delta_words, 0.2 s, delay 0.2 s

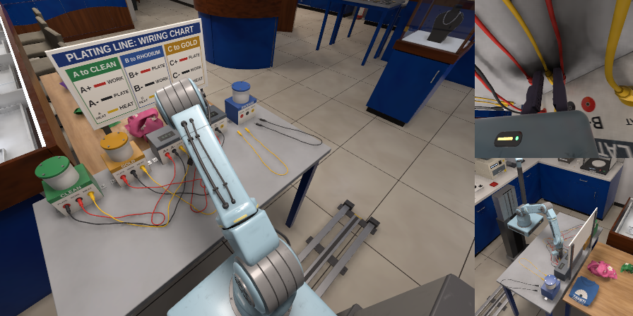R -174 697 695, 0 96 27, -100 1 -4, 17. Base. Camera 713, 0 73 69, 100 0 0

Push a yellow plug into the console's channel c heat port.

R right 1 away 7 tipaway 0 B500500500
